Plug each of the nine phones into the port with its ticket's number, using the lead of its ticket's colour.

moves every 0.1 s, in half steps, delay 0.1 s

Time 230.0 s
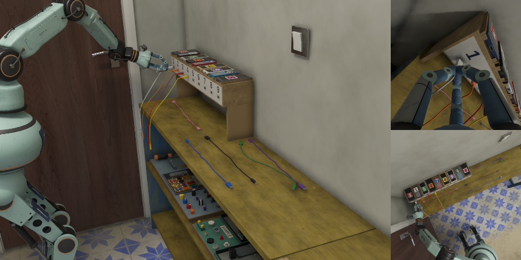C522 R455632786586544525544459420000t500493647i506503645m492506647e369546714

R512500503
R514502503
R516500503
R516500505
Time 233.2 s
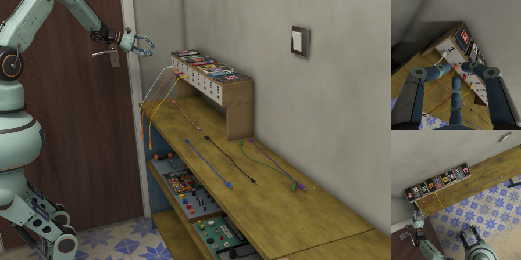C522 R439609779586544525544459420025t500480646i517510646m483510646e358523703

Rt500488504i510506504m490506504
Rt500471506i529517506m471516506
Rt500452502i544525501m456525501
Rt500454497i542524496m458524496
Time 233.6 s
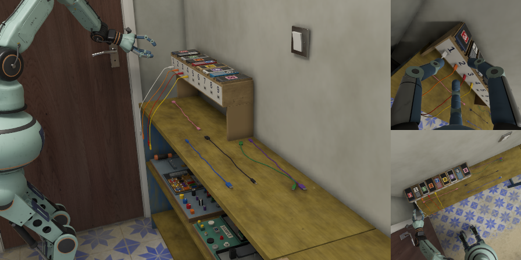C522 R439609779586544525544459420085t500450653i544525653m456525653e358523703

Ri527516494
Rt500484495
hold
hold
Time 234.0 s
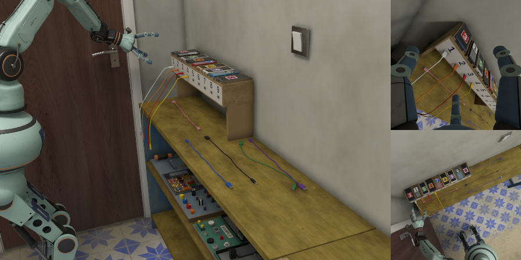C522 R439609779586544525544459420142t500418647i570541647m430540647e358523704

Rt500499500
Rt500509501i493496500m506496500
Rt500514501i490494500m510495500
Ri491495499m509495499
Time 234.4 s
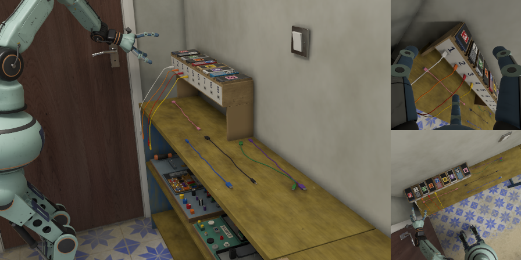C522 R439609779586544525544459420132t500426647i564537648m436537648e358523703

Rt500508499i492495499m508495499
Rt500505499i491495499m509495499
Rt500505500i490494500m510494500
Rt500506500i490494500m511494500
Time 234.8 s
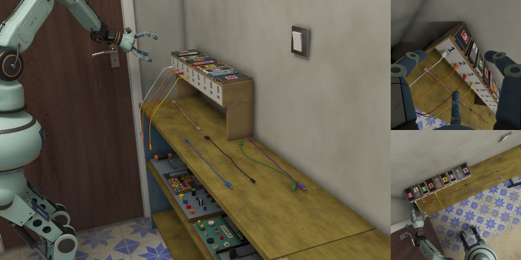C522 R439609779586544525544459420109t500435647i553531646m447530646e358523703

Rt500507500i489494500m511494500
Rt500508500i490494500m511494500
Rt500508500i490494497m511494497
Rt500509500i490494493m510494493
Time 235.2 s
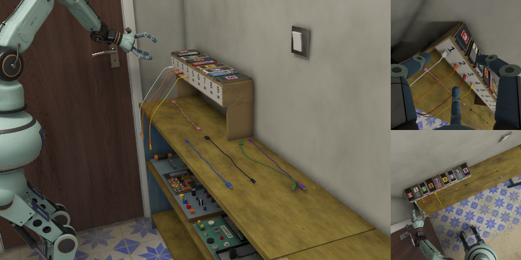C522 R439609779586544525544459420083t500444647i540523646m461523646e358523703

Rt500509500i489494489m512493487
Rt500508500i489494489m510494489
Rt500512493i490494493m509495493
Rt500512490i491494497m509495498
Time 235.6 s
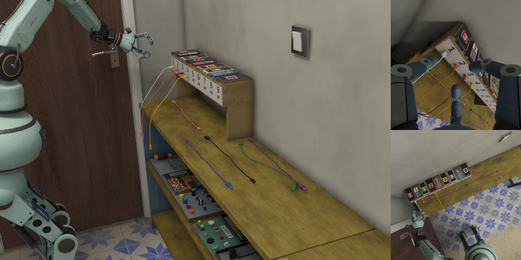C522 R439609779586544525544459420053t500457645i526515634m474515633e358523703

Rt500512488i495497499m505497500
Rt500511492i495497500m504497500
Rt500509496m503498500
Rt500507499
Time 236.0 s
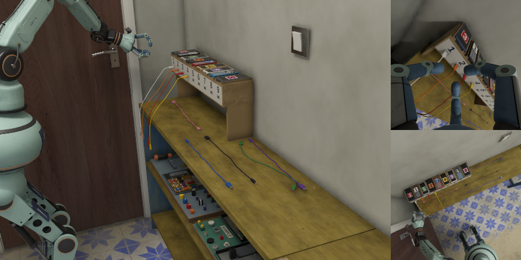C522 R439609779586544525544459420033t500472633i520511633m480511633e358523703

Rt500505500
Rt500504500
Rt500504500
hold
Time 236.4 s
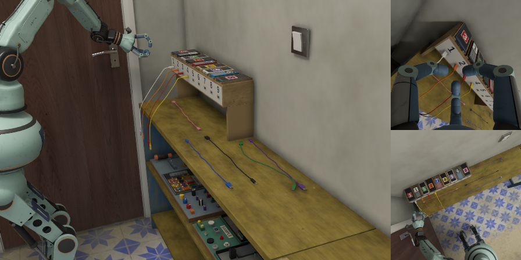C522 R439609779586544525544459420027t500478633i519511633m482510633e358523703

hold
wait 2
B501497500
B502492500
B504487500
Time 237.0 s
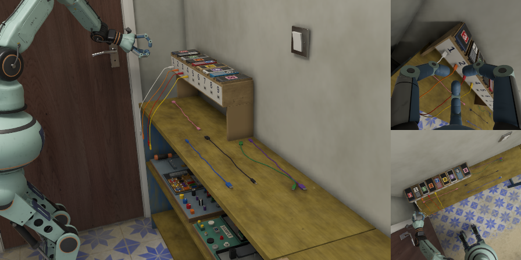C522 R439609779586544525544459420026t500479633i519511633m482510633e359523702

B505483500
B506480501
B507476501
B508472501
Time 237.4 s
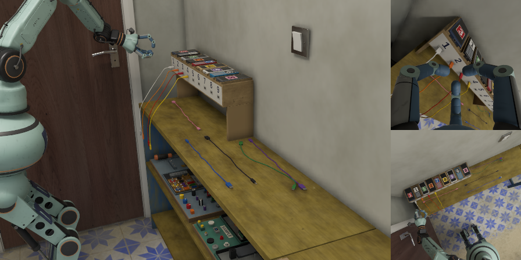C522 R445609773586544525544459420026t500479633i519511633m482510633e364523696

B509469500
B509467500
B510465500
B511463501
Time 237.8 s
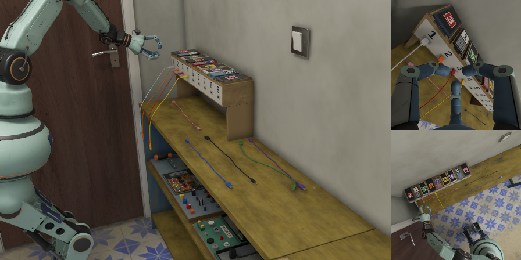C522 R454609762586544525544459420026t500479633i519511633m482510633e374523685

B511462501
B511462501
B511463501
B510464501
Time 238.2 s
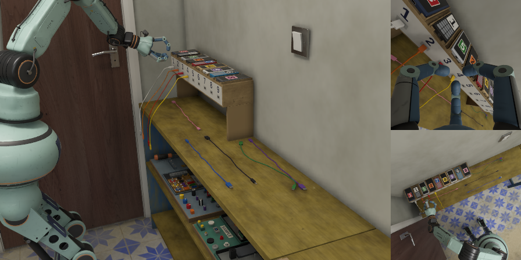C522 R465609750586544525544459420026t500479633i519511633m482510633e385523672

B510466500
B509467500
B509470501
B508473501
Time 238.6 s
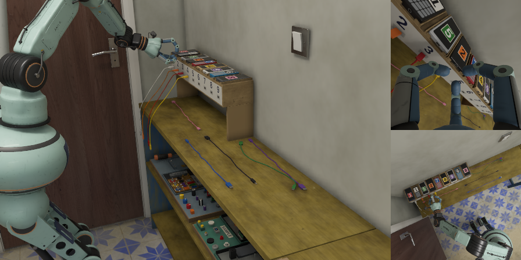C522 R475609738586544525544459420026t500479633i519511633m482510633e395523661

B507477500
B506480500
B504484500
B503488500
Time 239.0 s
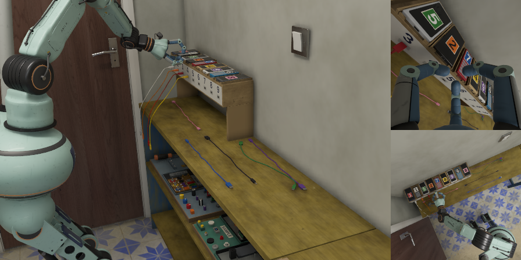C522 R482609731586544525545459420026t500479633i519511633m482510633e401523654

B502493500
hold
hold
hold
